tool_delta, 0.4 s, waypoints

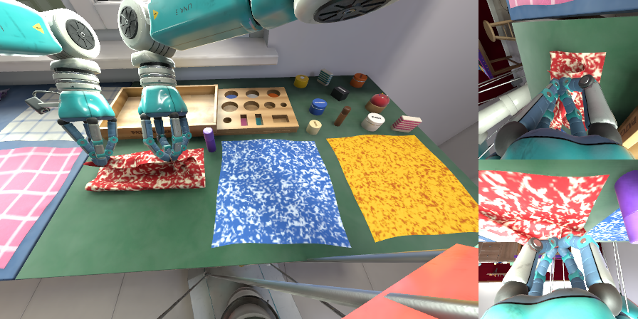R -139 263 197, 6 77 -64, 75 -46 -48, 0, tips 0 -7 123, 9 0 118, 0 6 123, -11 0 123. L -290 271 195, 4 78 -62, -74 44 51, 2, tips 0 10 120, 4 0 127, 0 -6 128, -2 0 124. Base. Head -22 55. Camera 1104, 0 82 57, 100 0 0

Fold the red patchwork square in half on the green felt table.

R482516494500499500499t500533469i469500469m500458450r541500455 L520481490501501500498t500473477i447500439m500553438r541500447 E500499
